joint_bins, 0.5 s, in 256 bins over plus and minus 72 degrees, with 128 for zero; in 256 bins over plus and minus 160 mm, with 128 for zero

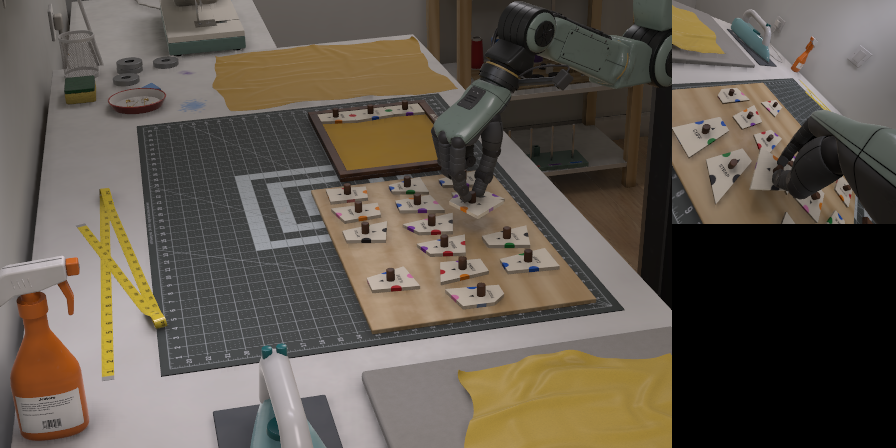R joints 5 1 115 -3 -79 6, 574 -31 77, 1 1 -100, 98 -19 0, 0, tips 19 42 148, 22 68 150, 8 55 76, -13 51 67. Torso joints 779. Base. Camera 1790 1010 795, -60 -67 -44, -73 68 -5

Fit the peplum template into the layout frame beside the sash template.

146 126 131 103 119 167 0 128 128 128 128 128 128 128 128 128 128 128 128 128 128 128 128
